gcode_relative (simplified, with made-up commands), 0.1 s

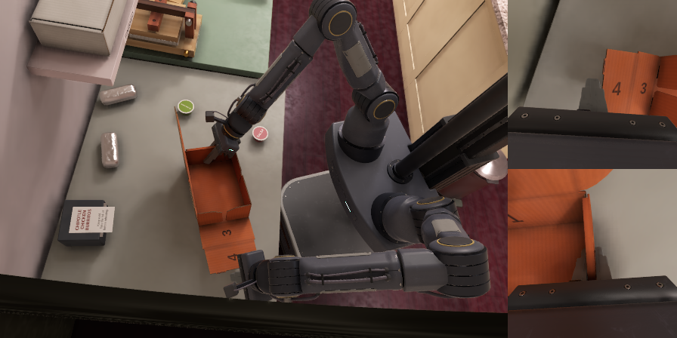R 584 -193 21, 57 17 -80, -8 -96 -26, 8. L 610 183 110, 30 -20 -93, -6 -98 20, 0. Base. Camera 739 267 1027, -26 -35 -90, -94 29 15

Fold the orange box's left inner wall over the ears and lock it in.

T1 G91 G1 X0.0 Y0.0 Z0.0 A0.0 B0.0 C0.0 S0.0
T2 G91 G1 X0.7 Y-1.4 Z-17.4 A-0.2 B0.0 C-0.2 S0.0
